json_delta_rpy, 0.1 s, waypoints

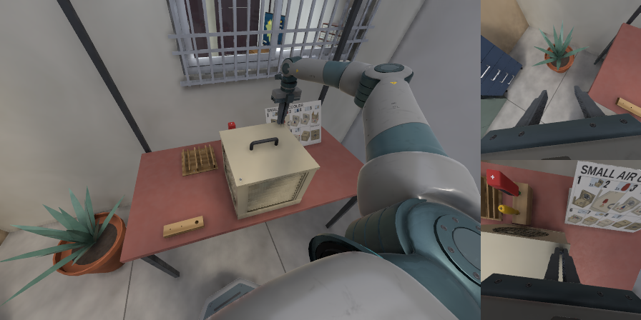R 674 -570 309, 1 0 -100, -21 -98 -1, 8. L 460 484 374, 38 18 -91, 42 -91 0, 69. Base. Camera 124 -38 776, 61 -33 -72, -47 -88 0

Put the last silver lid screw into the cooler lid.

{"right": {"position": {"x": -0.6, "y": -0.7, "z": 0.3}, "rotation": {"roll": 0.0, "pitch": 0.4, "yaw": 0.1}, "grip": 0.19}, "left": {"position": {"x": 0.1, "y": -0.1, "z": 0.0}, "rotation": {"roll": 0.4, "pitch": 0.1, "yaw": -0.1}}, "base": {"forward": 0.0, "left": -0.4, "turn_left": 0.0}}
